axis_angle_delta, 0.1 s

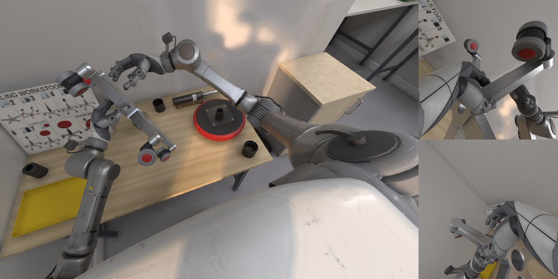R 624 49 1098, -38 89 -24, 92 39 -3, 55, tips 13 15 134, 25 87 135, 6 87 135, -11 44 71. L 612 81 1019, 26 -94 21, -96 -27 0, 29, tips 15 -27 134, 24 -72 135, 10 -73 135, -11 -47 60. Base. Head -25 57. Camera 121 -29 1412, 49 -23 -84, -42 -91 0

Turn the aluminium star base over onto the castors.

right position: -0.9 2.1 -0.5; rotation: -0.85 -0.22 0.47 1.1; gripper: 5.3; thumb: 0.0 0.3 0.0; index: 0.0 -0.2 0.0; middle: 0.0 -0.2 0.0; ring: 0.1 -0.1 0.1
left position: -0.1 0.0 0.4; rotation: -0.80 -0.60 0.00 0.2; gripper: 1.5; thumb: 0.8 -5.3 -2.9; index: -0.3 2.8 -1.2; middle: -0.5 2.5 -1.2; ring: 0.0 0.0 0.0
base: 0.0 0.0 0.0
